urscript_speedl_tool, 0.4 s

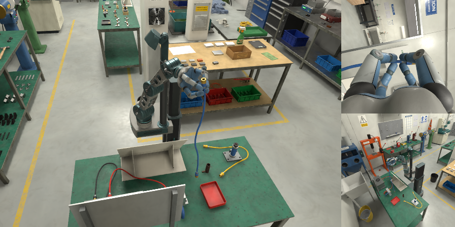R 149 516 747, 45 -12 -88, -76 -57 -31, 14, tips 0 -16 155, 17 0 156, 0 17 156, -16 0 155. Base. Camera 1271, 2 66 75, 100 -4 0

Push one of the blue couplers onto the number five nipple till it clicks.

speedl(in_tool([0.000, 0.000, 0.000, 0.00, 0.00, 0.00]), a=5)
rq_move(254)
set_thumb([0.000, 0.000, 0.000])
set_index([0.000, 0.000, 0.000])
set_middle([0.000, 0.000, 0.000])
set_ring([0.000, 0.000, 0.000])
set_base([0.000, 0.000, 0.000])
